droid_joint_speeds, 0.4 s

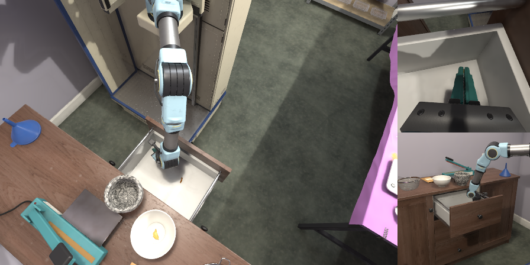R joints 48 88 -10 73 -12 50 -24, 348 -540 604, -57 17 -80, 29 96 0, 2. Torso joints 728. Camera 692 -750 1665, -18 36 -92, 84 55 5

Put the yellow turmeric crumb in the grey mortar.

[0.01, 0.01, 0.00, 0.05, -0.02, -0.08, -0.02, 0.93, 0.000]
